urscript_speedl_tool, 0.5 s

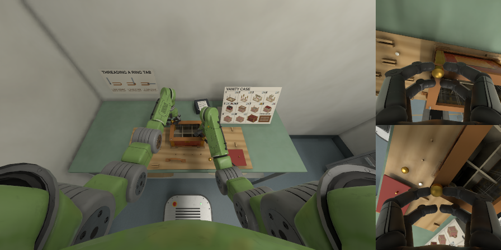R 120 745 398, 6 100 3, -55 1 84, 18, tips 18 -19 131, 18 15 130, -18 10 128, -18 -10 128. L -110 741 514, 1 100 -5, 99 0 16, 14, tips 19 16 131, 18 -14 130, -18 -12 130, -18 11 130. Base. Head 0 56. Camera 877, 0 83 55, 100 0 0

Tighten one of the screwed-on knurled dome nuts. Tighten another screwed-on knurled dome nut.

speedl(in_tool([0.000, -0.009, 0.001, 0.02, 0.01, 0.27]), a=5) # right
rq_move(250) # right
set_thumb([0.000, 0.000, 0.000]) # right
set_index([0.000, 0.002, 0.002]) # right
set_middle([0.000, -0.002, 0.000]) # right
set_ring([0.000, 0.002, -0.001]) # right
speedl(in_tool([0.004, -0.006, -0.003, 0.02, 0.00, 0.28]), a=5) # left
rq_move(235) # left
set_thumb([0.000, 0.000, 0.000]) # left
set_index([0.000, -0.002, 0.000]) # left
set_middle([0.000, 0.000, 0.000]) # left
set_ring([0.000, 0.000, 0.000]) # left
set_base([0.000, 0.000, 0.000])
set_head([0.00, 0.00])
